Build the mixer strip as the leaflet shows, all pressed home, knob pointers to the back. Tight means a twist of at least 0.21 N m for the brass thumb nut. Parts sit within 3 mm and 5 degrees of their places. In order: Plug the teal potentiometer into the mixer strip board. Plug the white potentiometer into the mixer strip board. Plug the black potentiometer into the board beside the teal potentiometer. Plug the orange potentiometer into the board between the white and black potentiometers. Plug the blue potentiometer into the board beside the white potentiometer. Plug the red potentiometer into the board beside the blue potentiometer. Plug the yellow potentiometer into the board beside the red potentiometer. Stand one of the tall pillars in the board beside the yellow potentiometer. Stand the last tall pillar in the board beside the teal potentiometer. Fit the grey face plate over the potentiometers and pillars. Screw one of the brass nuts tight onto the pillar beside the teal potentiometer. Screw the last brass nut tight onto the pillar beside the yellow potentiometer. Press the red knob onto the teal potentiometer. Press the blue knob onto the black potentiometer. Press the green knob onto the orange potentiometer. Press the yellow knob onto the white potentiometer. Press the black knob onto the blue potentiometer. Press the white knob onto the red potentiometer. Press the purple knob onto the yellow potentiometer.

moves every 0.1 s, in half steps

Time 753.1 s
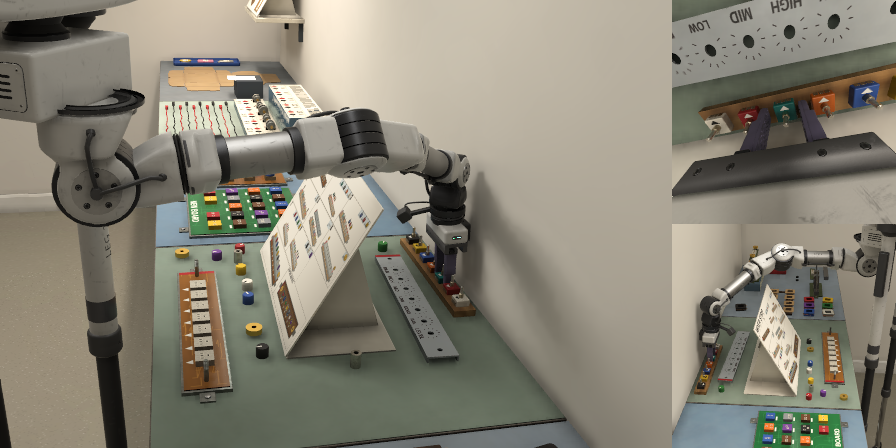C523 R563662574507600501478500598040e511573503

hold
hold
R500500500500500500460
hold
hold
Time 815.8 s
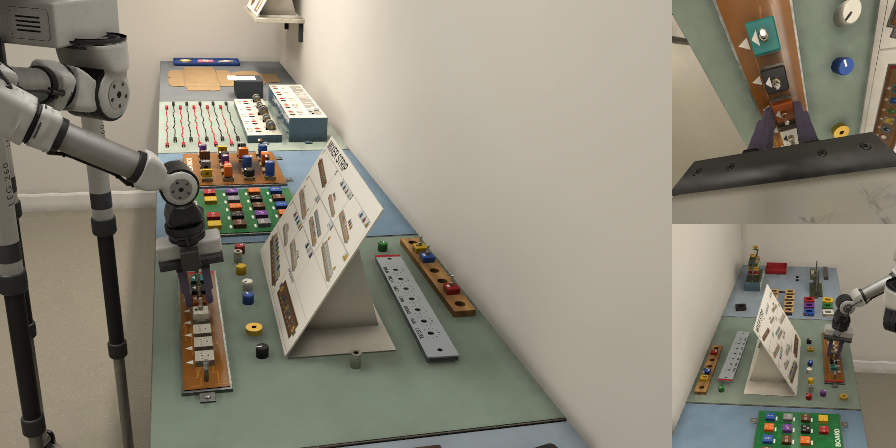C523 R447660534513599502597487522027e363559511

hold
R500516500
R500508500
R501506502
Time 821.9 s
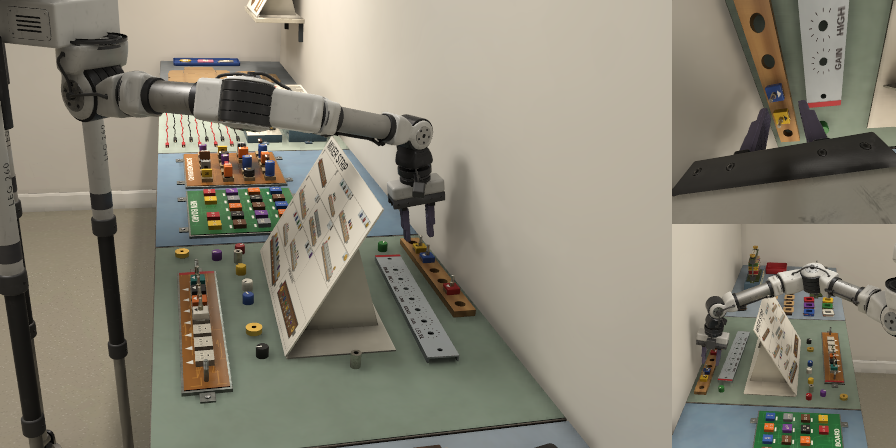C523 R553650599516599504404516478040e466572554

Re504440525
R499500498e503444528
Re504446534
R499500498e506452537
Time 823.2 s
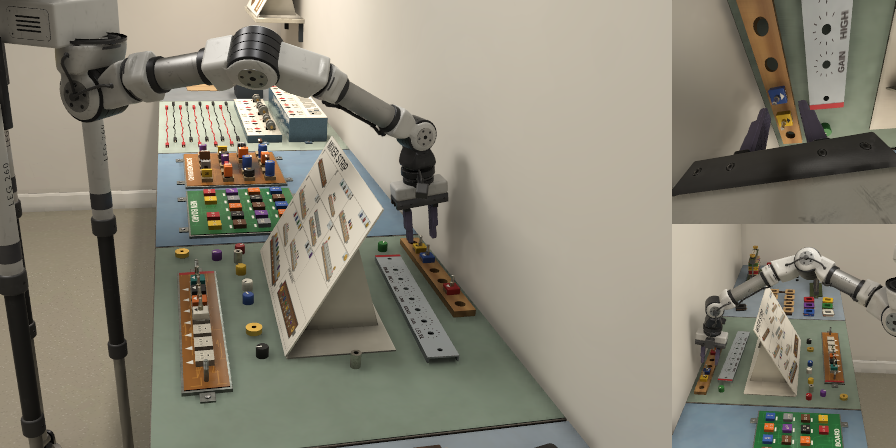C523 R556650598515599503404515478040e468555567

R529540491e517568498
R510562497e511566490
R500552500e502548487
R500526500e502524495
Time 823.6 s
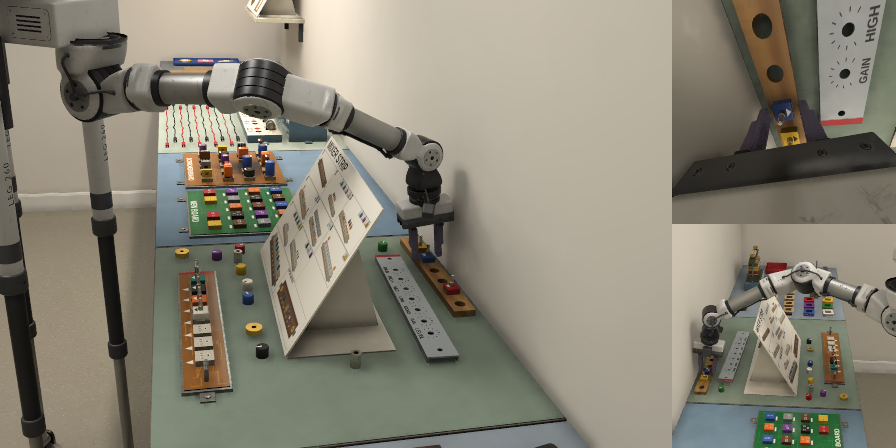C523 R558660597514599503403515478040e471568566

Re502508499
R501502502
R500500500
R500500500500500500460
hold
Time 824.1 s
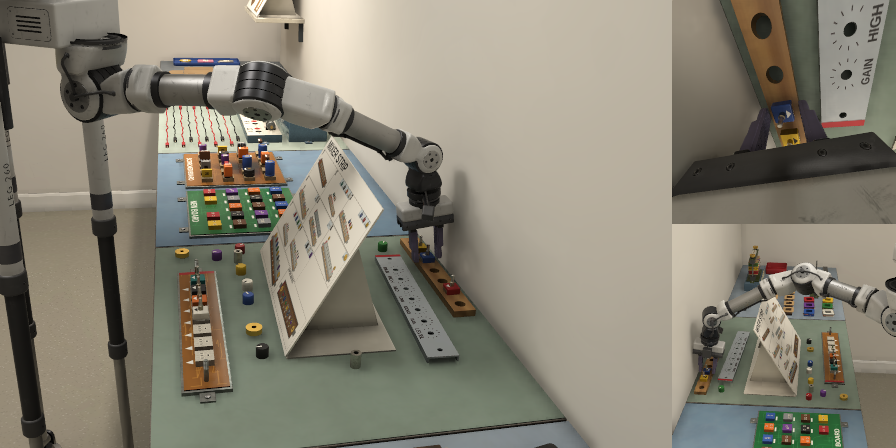C523 R558661597515599503403515478040e471569566

hold
hold
hold
hold
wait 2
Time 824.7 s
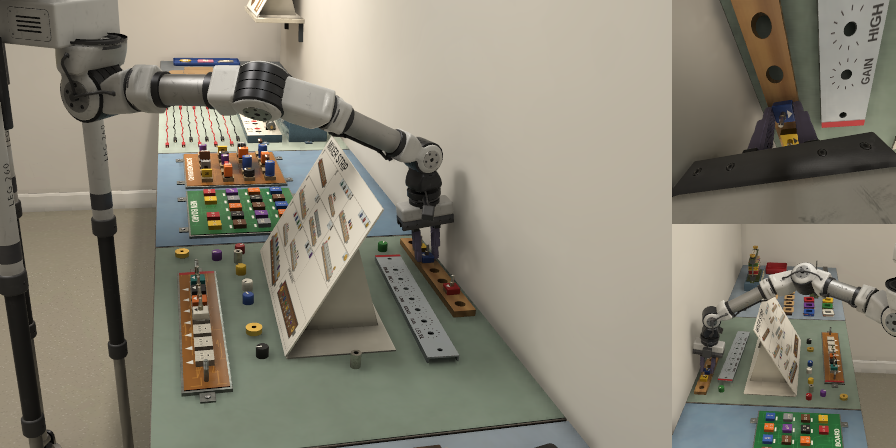C523 R558661598515599503403515478027e471569566

R500472500
R500440500
R492406497
R485388497e479444473
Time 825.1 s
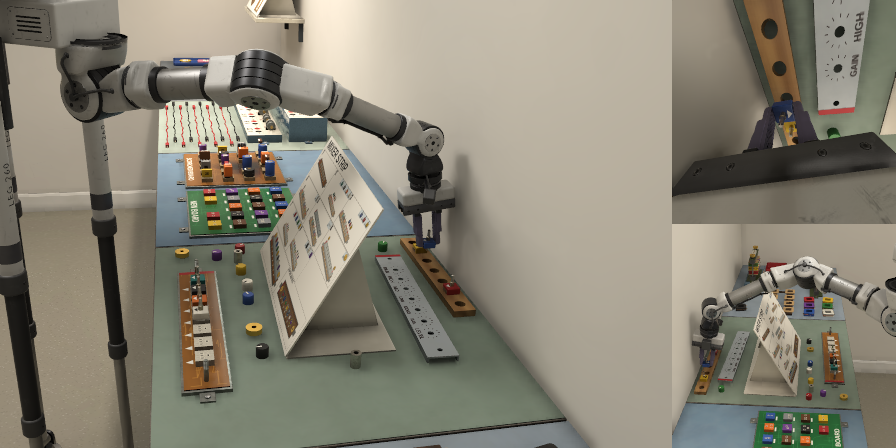C523 R557649598515599503404515478027e469561564

R484376495e472444469
R484374495e473442478
R483372498e474450480
R483372498e476470476
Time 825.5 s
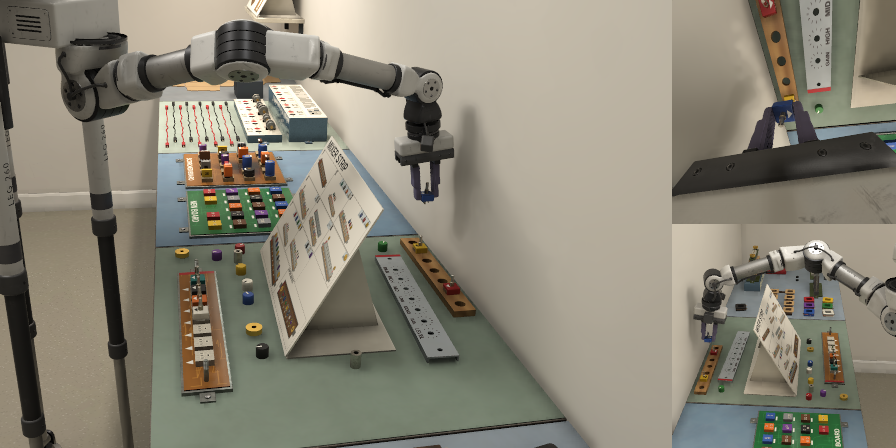C523 R553622597515599503404515478027e463549558

R484372495e481484476
R479376491e483490477
R461388478e472492460
R443406460e458496441
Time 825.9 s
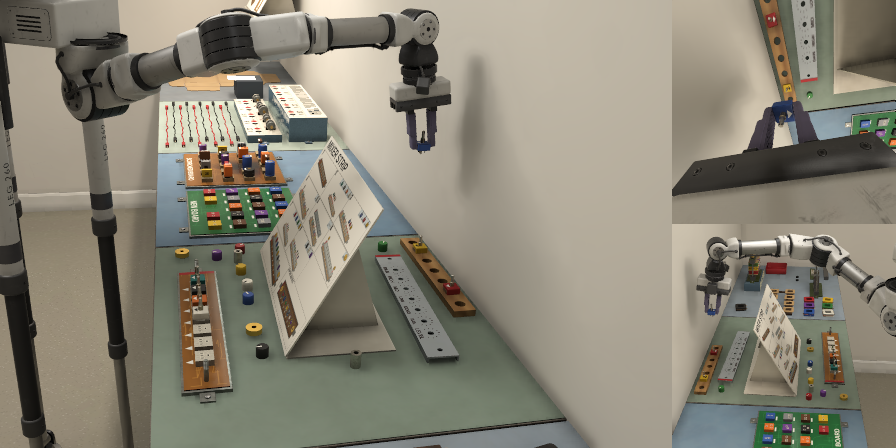C523 R548596594515599503404515478027e458546552

R422440437500500500500e440494421
R408472424e425506406
R401492419e416516404
R400500417e409516413
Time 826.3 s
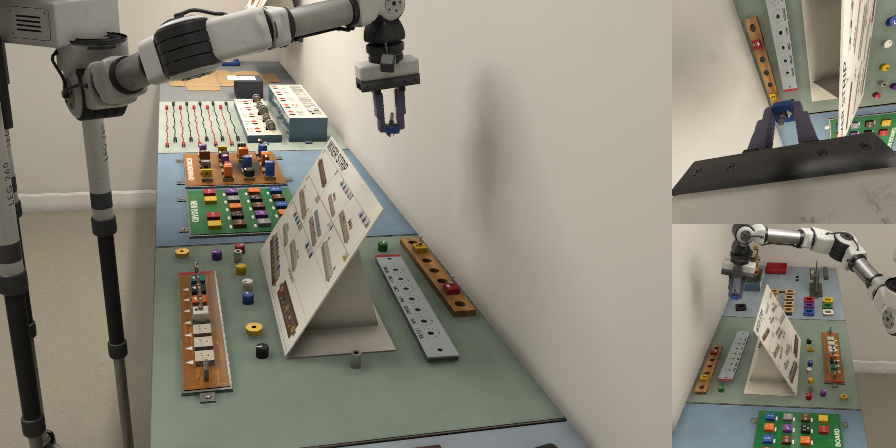C523 R529587579515599503404516478027e443547533

R400502417e400510422
R398502418501500502500e396508431
R398504418
R400504417
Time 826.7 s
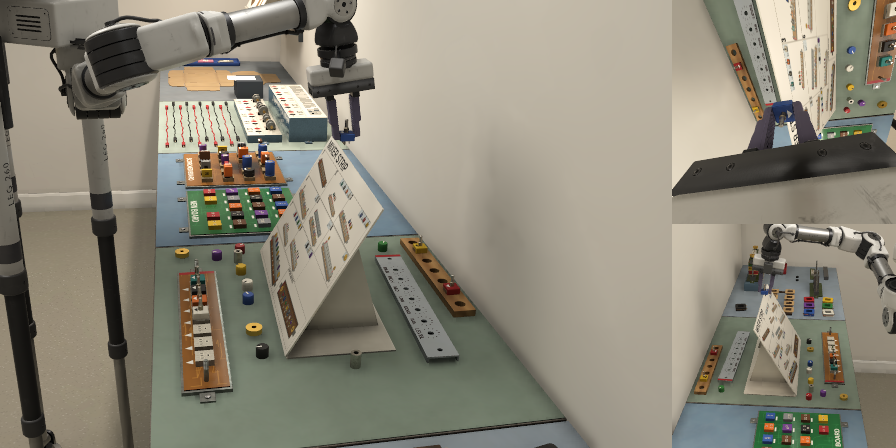C523 R508586561516599503404516479027e420549518

R400502417
R399502420
R400502417e381512477
R400504417e380512487
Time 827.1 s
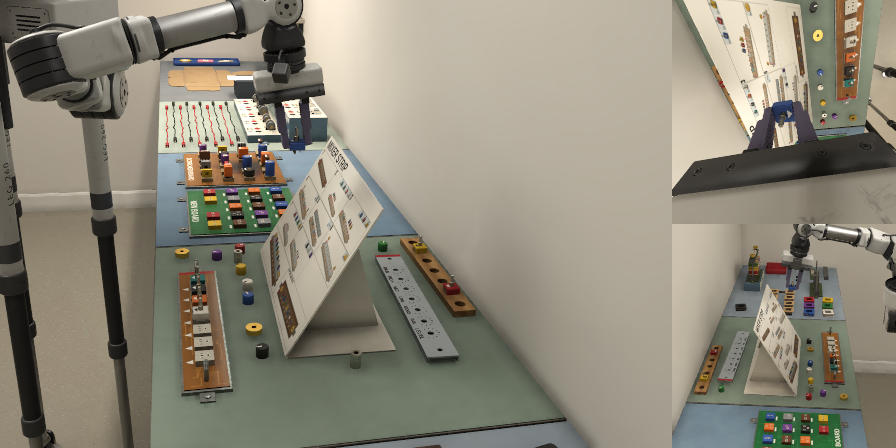C523 R486586543515599503404516478027e395551510

R401504419e383520492
R401502419e388528498
R402510421
R408524424
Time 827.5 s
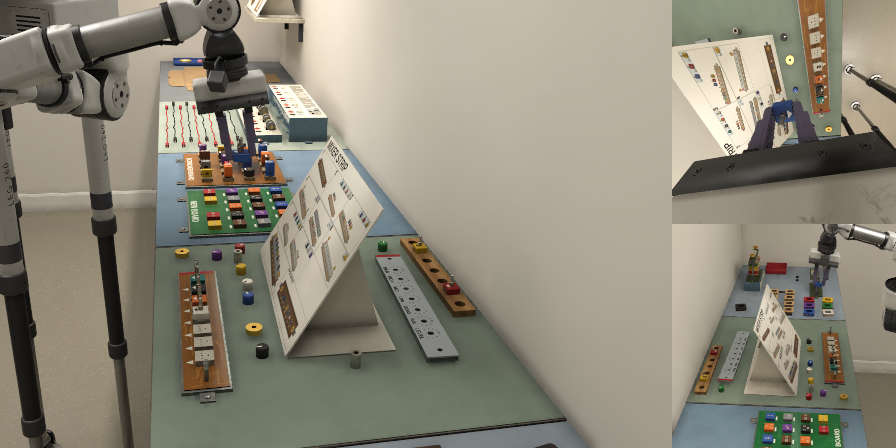C523 R465587525515599503404516478027e370557510

R423558436
R444592455
R469616476500500500500
R488624490
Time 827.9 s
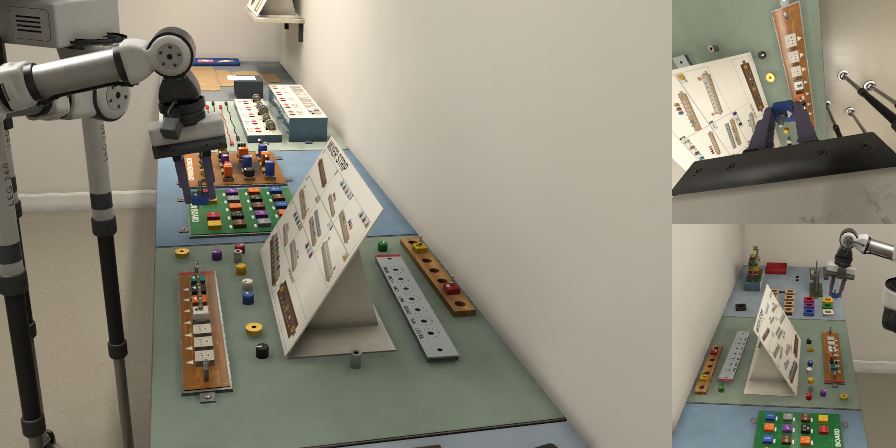C523 R452605515515599503404515479027e355570512

R496626497e485572501
R500626500
R501626502
R499620503
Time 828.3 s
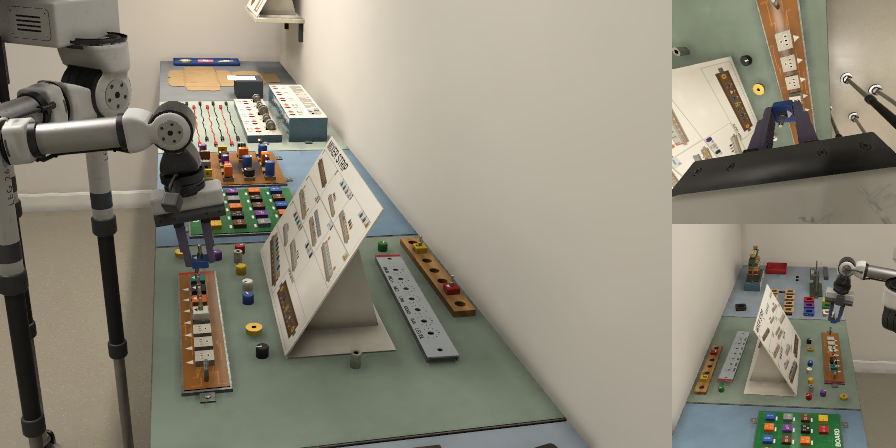C523 R452633514515599503403515479027e352585512

R498604501
R500584500
R500558500
R500536500
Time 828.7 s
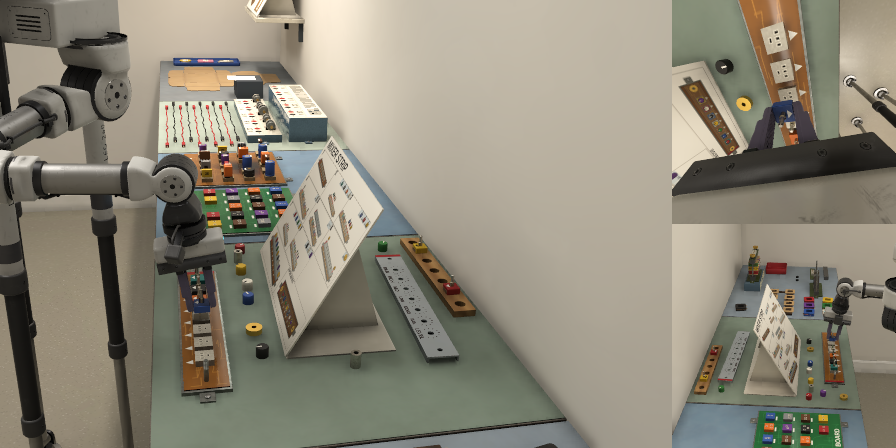C523 R451652514515599503403515479027e352593514

R500516500502500499500
R500506500
R500500500
hold
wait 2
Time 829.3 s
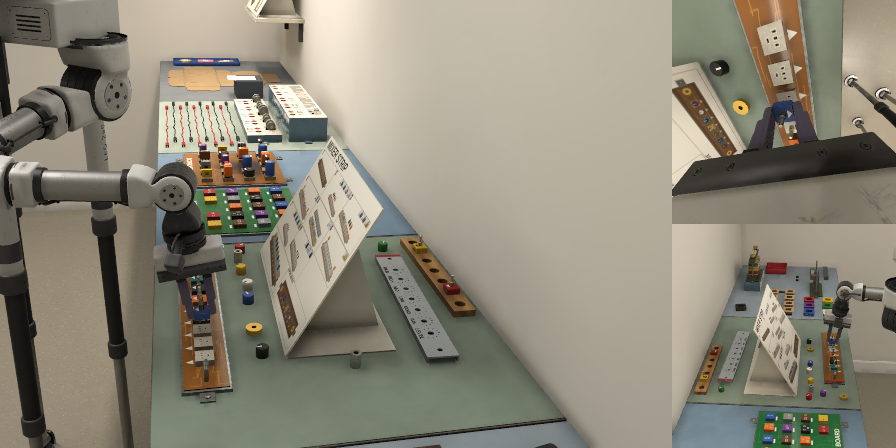C523 R451654514515599504404515479027e352595514

R499510498
R498520496
R499518498
R500512500
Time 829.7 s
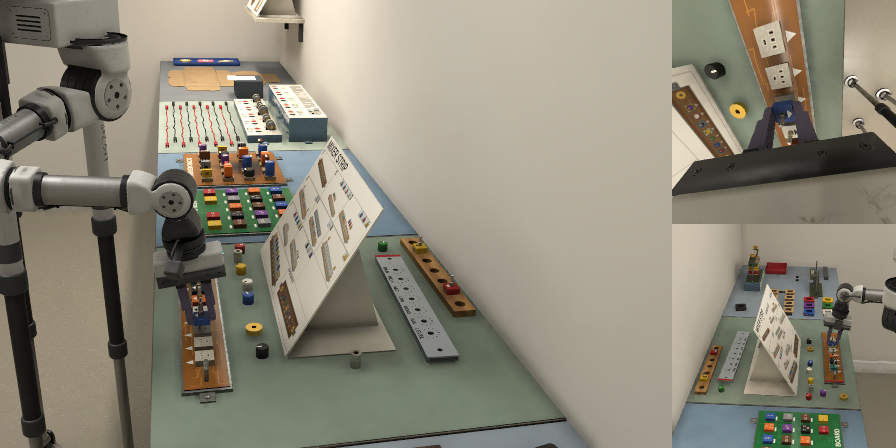C523 R451657514515599504404515479027e352596514

R500510500
R500510500
hold
hold
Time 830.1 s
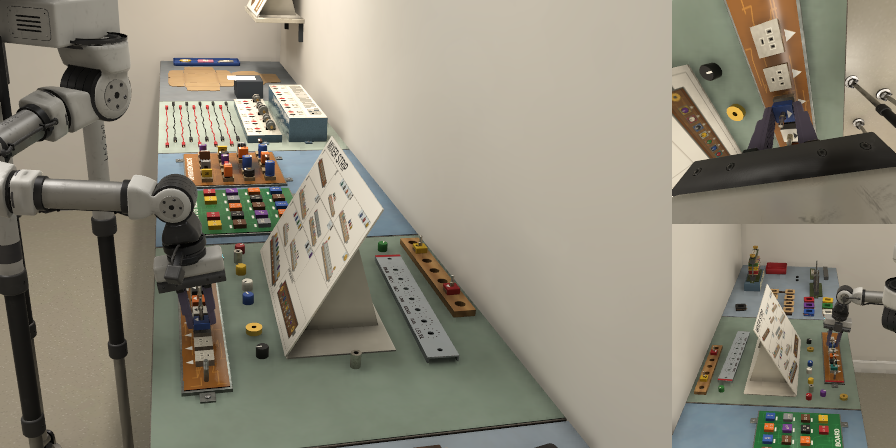C523 R451659514515599504403515479027e352597514

R500500500
hold
R500502500
R500508500
R500514500
R500518500e497516504
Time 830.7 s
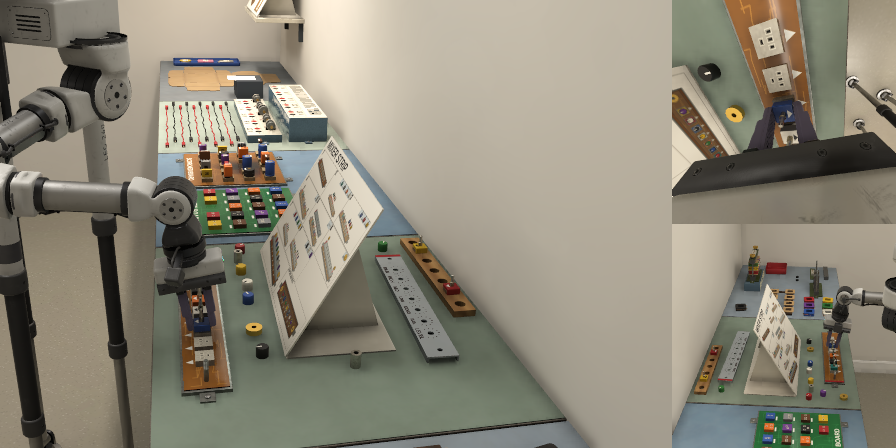C523 R451660514515599503404515479027e352597515

R500522500
R500524500
R500522500
R500512500500500500500
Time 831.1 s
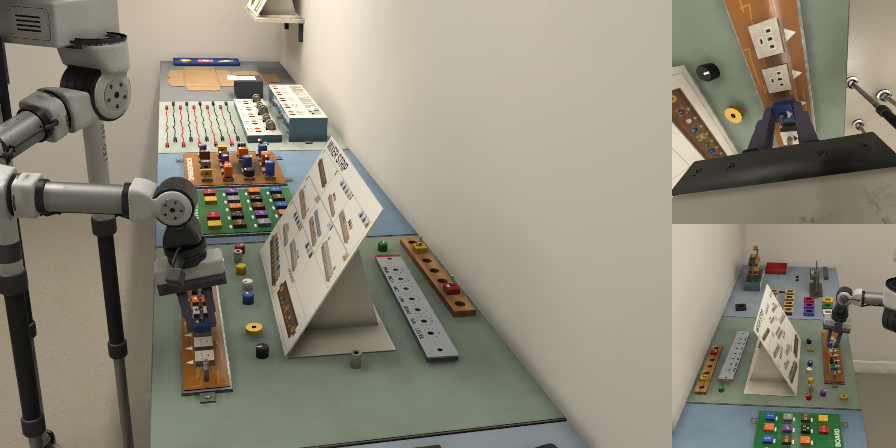C523 R451661514515599503403515478027e352598515

R500504500
R500502500
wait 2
R499500498
R499498498
hold
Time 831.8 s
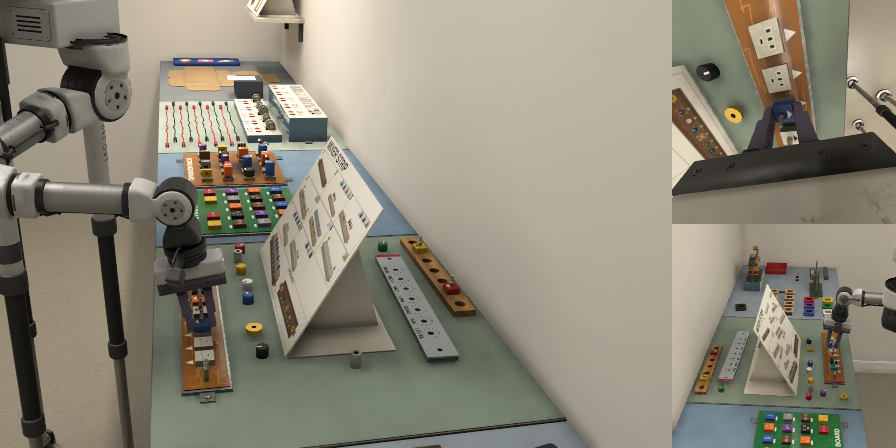C523 R451661514514599503403515478027e352598515

R499496498
hold
hold
R500500500500500500500
hold
hold
hold
R500500500500500500510
R500500500500500500508
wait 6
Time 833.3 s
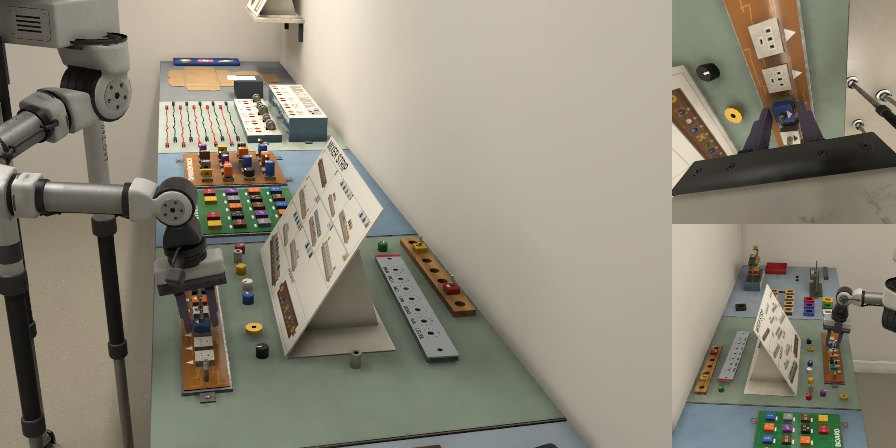C523 R451661514514599503403515478035e352598515

hold
hold
R500490500
R499468498
R500444500
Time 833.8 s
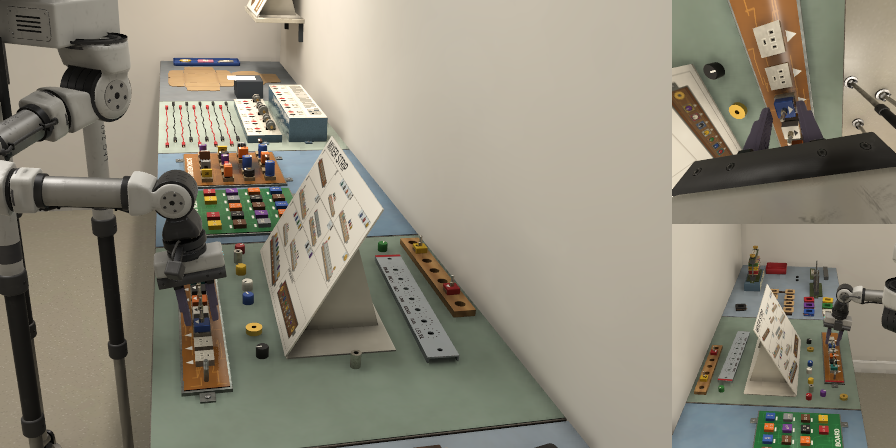C523 R451656514515599503403515479035e352597514

R504430503
R520434512499500503500
R548454527497500508500
R573474543498500513500
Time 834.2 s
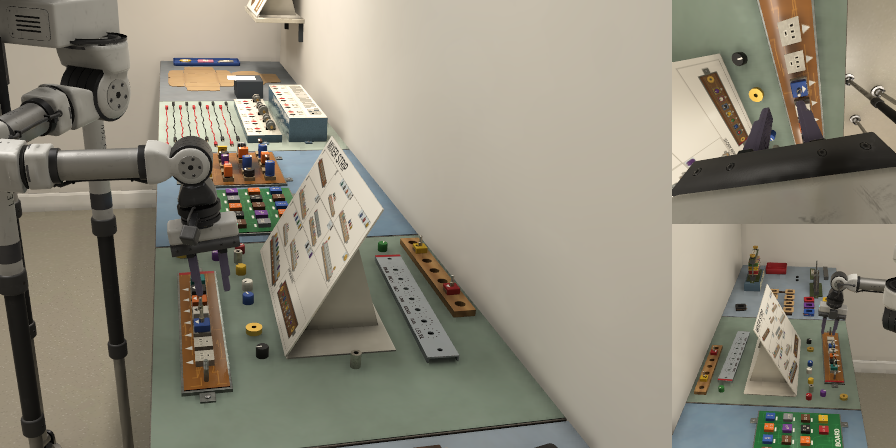C523 R458644518511599502403511478035e358589511

R586490552499500514500
R586498552497500515500
R575500544498500513500
R560500536497500508500
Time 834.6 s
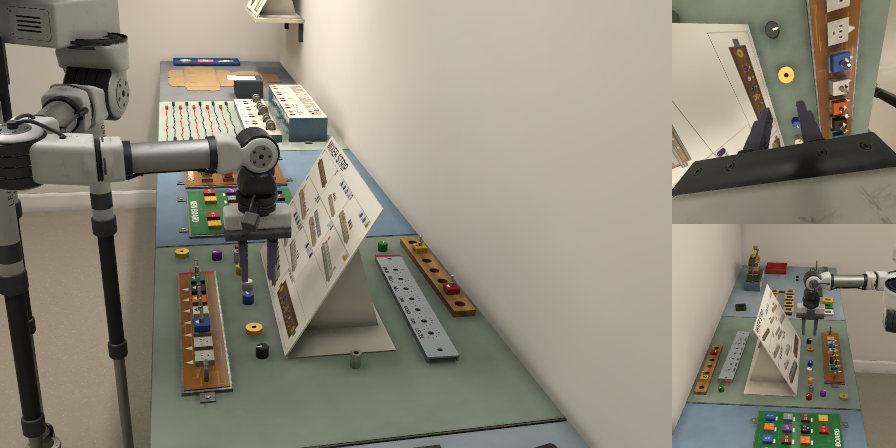C523 R476643529501600500402501478035e385585506

R543502525
R528502515
R513500507
hold
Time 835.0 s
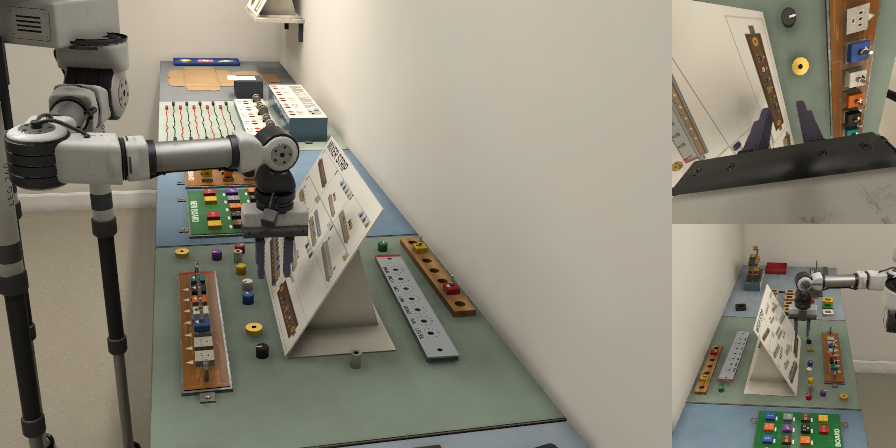C523 R481643532500600500402500478035e393584506

hold
hold
B501499500
B504493499
B510484499
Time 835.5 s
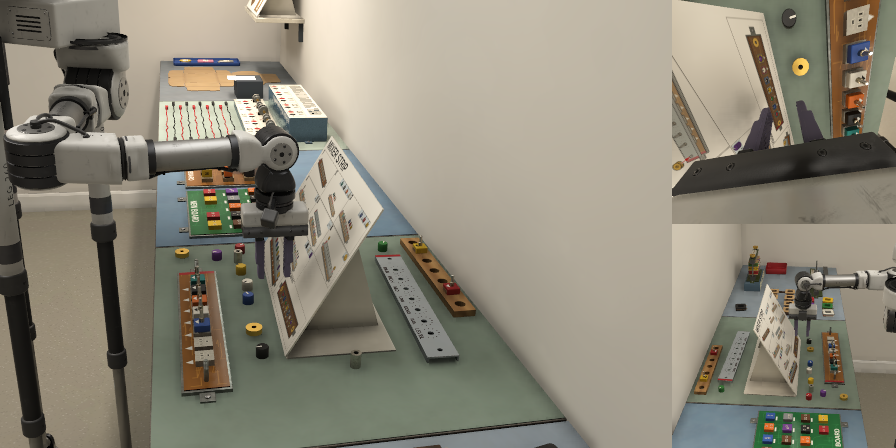C523 R481643531500600500402500478035e393584505

B515475498
B519468497
B521465497
B521465497
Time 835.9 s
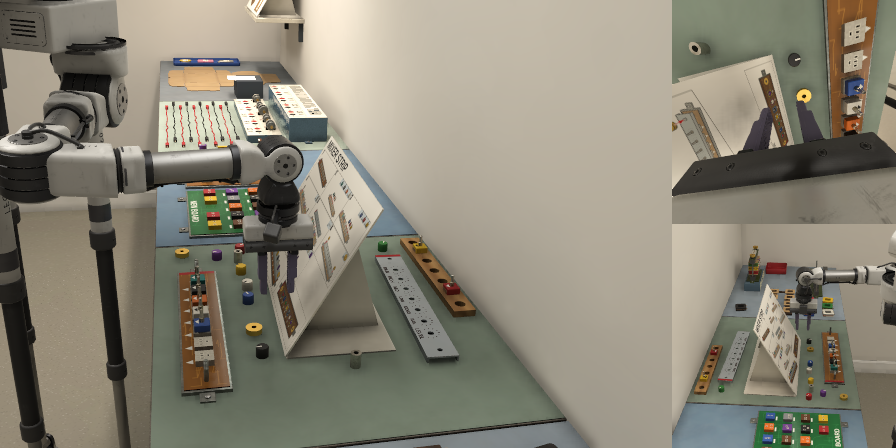C523 R484643515500600500402500479035e396584490

B520468497
B517473498
B512481499
B505490499
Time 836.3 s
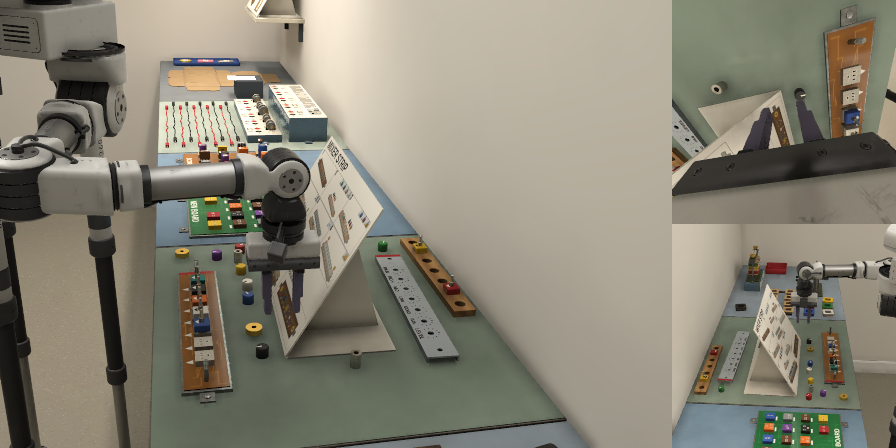C523 R487643500500600500402500480035e399584476

hold
hold
hold
hold
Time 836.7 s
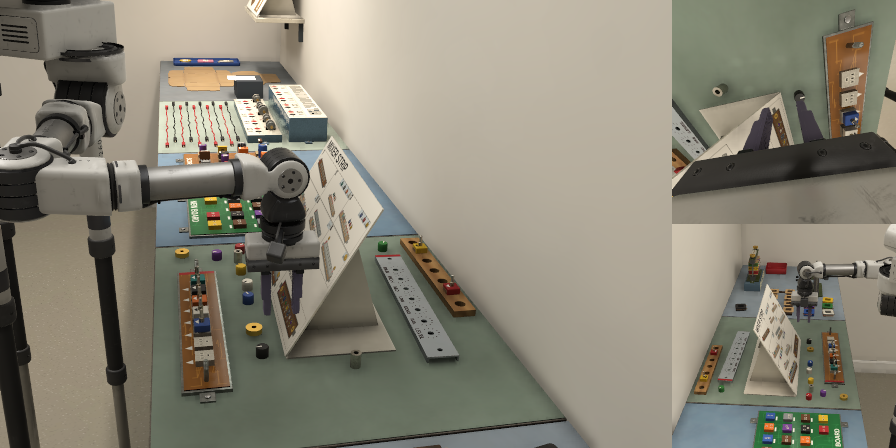C523 R487643500500600500402500480035e399584476

hold
R500500500
hold
hold
R500474500
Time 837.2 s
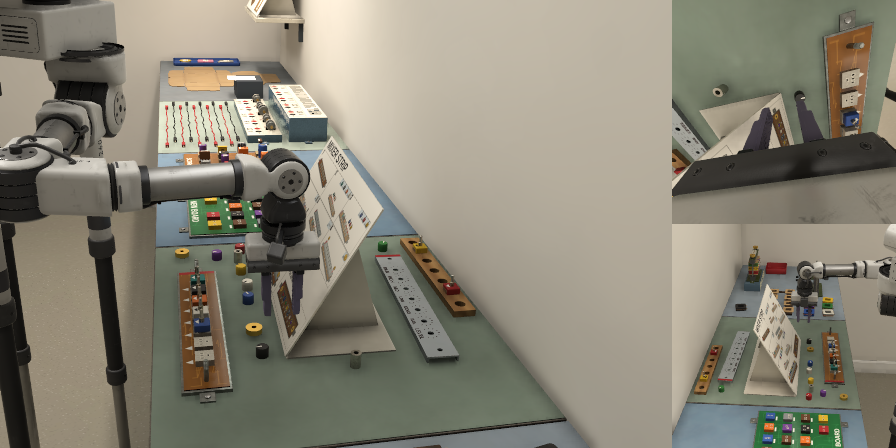C523 R487643500500600500402500480035e399584475

R500442500500500500505
R499410498
R499390498
R502378499
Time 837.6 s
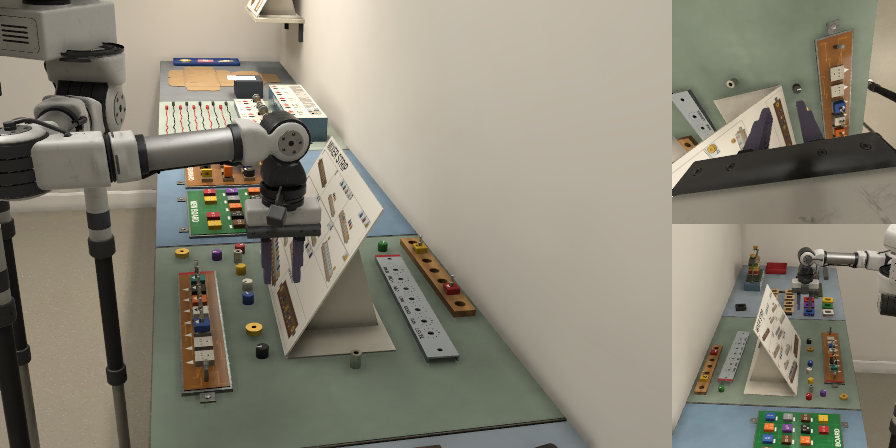C523 R486625500501600500402500480035e399575475

R503376501
R510378506501500497500e508412514
R520384516e520412519
R546410539501500497500
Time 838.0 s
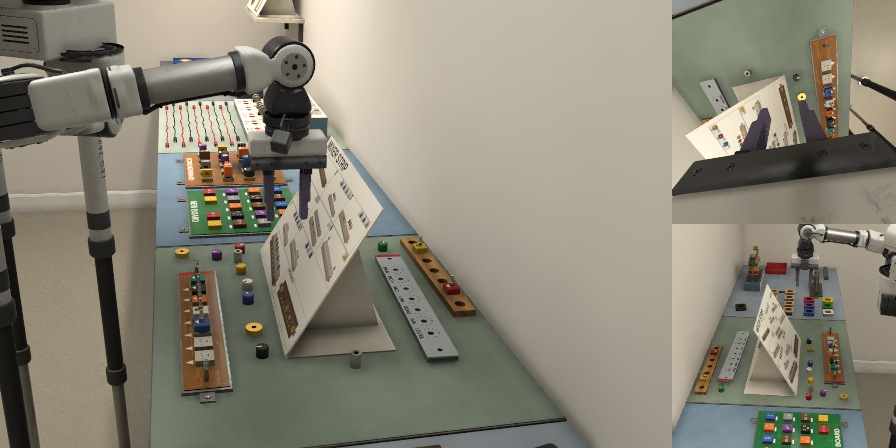C523 R489599501502600500402502480040e401558478

R572442561501500497500
R590472576501500497500
R595492582500500496500
R596500584500500496500
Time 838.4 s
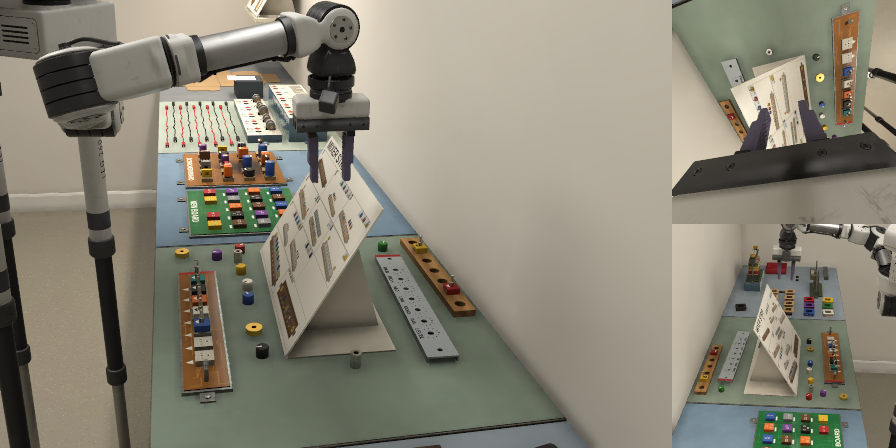C523 R506590517504600501402504480040e421551484

R596502584502500495500
R598502583502500495500
R597502581500498496500
R596502584500498496500
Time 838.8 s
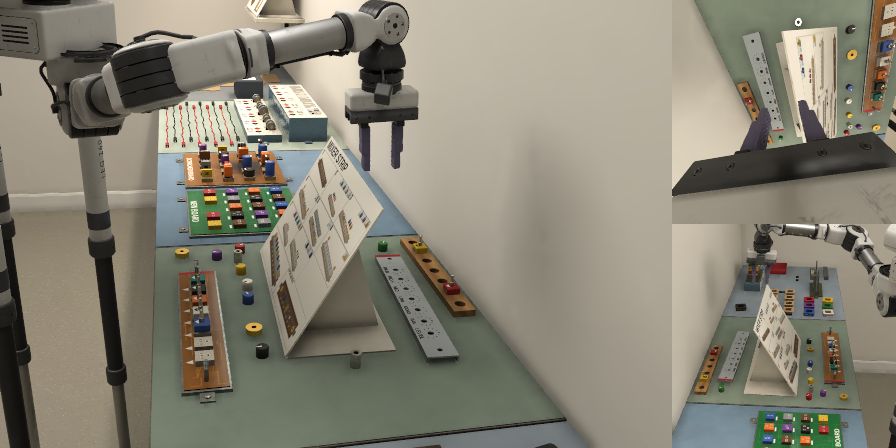C523 R527590535507600501402507479040e443550496

R596502584502500495500
R598502583501500493500
R597508581
R590530576502500495500
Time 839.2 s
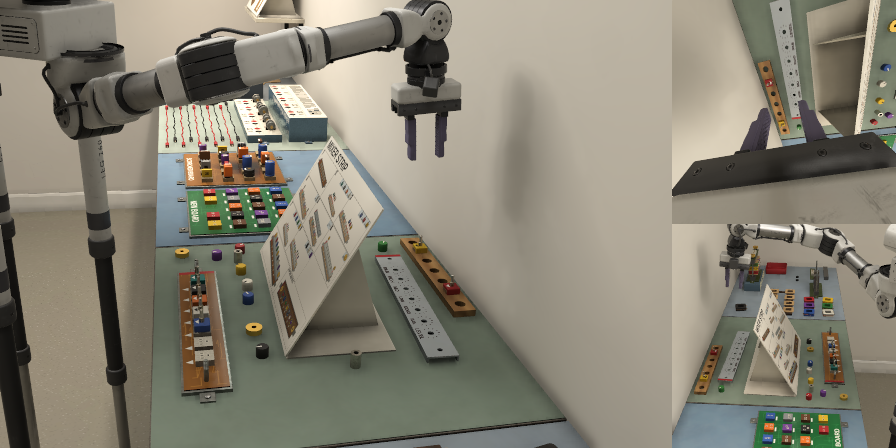C523 R548591554510600502403510479040e462550514

R579558566502500495500
R556592544501500493500
R533616527
R515626510500500496500e509570488
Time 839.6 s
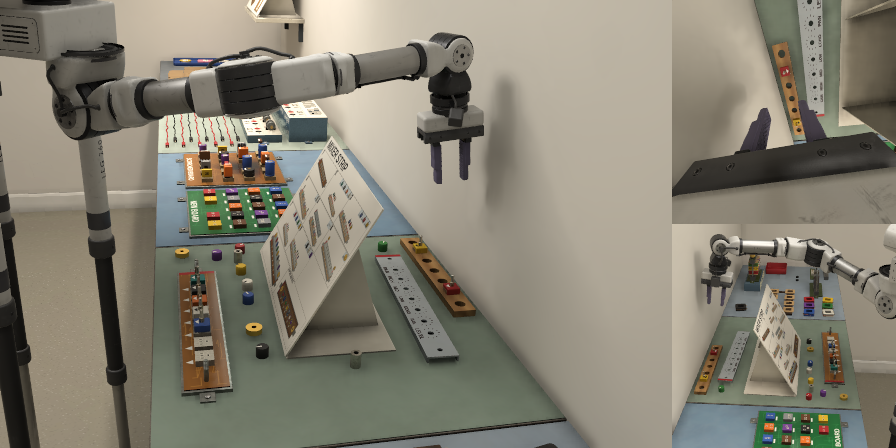C523 R560608565513599503403513479040e471560524

R504628503500498496500e503570480
R500626500
R499620498501500497500
R499602498
